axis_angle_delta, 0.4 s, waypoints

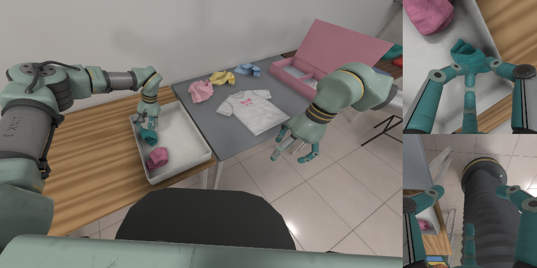R 377 -259 1000, -10 14 -98, -99 -6 10, 89, tips 0 -53 147, 46 26 146, -46 26 147. L 553 271 893, -13 25 -96, -45 85 28, 19, tips 0 34 147, 8 -5 146, -8 -5 147. Base. Head 3 52. Camera 102 3 1426, 62 3 -79, 5 -100 0

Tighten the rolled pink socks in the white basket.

right position: 0.0 0.0 0.0; rotation: -0.40 -0.92 -0.02 0.1; gripper: 9.0; thumb: 0.0 0.0 0.0; index: 0.0 0.1 0.0; middle: 0.0 0.1 0.0
left position: -8.4 -11.0 -3.6; rotation: -0.36 -0.15 -0.92 10.3; gripper: 2.0; thumb: 0.0 -0.1 0.0; index: 0.0 -0.1 0.0; middle: -0.1 0.0 0.0
base: 0.0 0.0 0.0
